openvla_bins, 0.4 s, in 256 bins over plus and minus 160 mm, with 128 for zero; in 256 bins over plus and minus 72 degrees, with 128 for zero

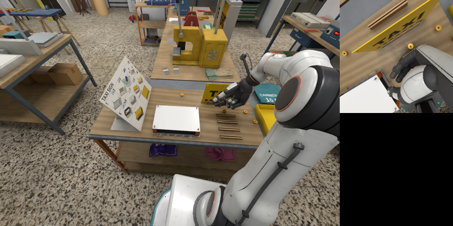R 267 -66 746, -81 45 36, 51 26 82, 21, tips 22 45 177, 34 88 178, 9 87 178, -14 57 93, -31 55 84. Base. Head 11 51. Camera 708, 0 -63 -78

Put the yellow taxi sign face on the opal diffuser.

167 99 127 147 123 110 42 128 128 128 128 128 128 128 128 128 128 128 128 128 128 128 128 128 128 128 128
